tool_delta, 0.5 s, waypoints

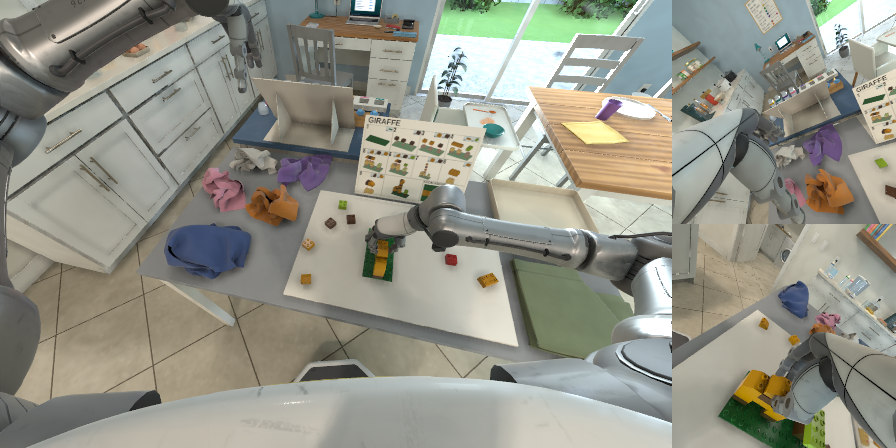R 141 611 357, 0 100 0, -98 0 20, 26, tips 15 30 133, 26 72 135, 7 72 135, -11 47 60. L -180 209 548, 0 100 0, 6 0 -100, 104, tips 9 10 133, 25 -112 135, 6 -113 135, -11 -113 131. Base. Camera 724, 0 80 59, 100 0 0

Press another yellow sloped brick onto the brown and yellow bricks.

R502499509500500500485t501507498i499496499m499496498r500499500 L500500500 B500500500
